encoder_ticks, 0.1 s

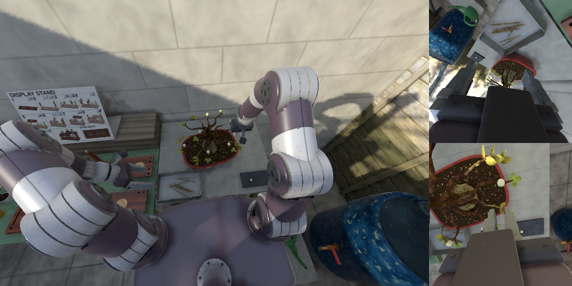R joints 2 18 29 104 0 13 0, 476 -201 250, 28 -1 -96, -2 -100 0, 19. L joints 42 14 48 101 -137 -51 -141, 311 254 226, 8 -64 -77, 89 39 -23, 94. Torso joints 805. Base. Camera 12 -10 888, 55 -8 -83, -15 -99 0
2068,2253,2374,3226,2048,2201,2043,19,2523,2212,2590,3191,485,1462,446,94,805,0,0,2048

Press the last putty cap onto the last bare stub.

2100,2237,2424,3313,2031,2082,2061,19,2523,2216,2593,3188,488,1466,443,94,807,0,0,2048
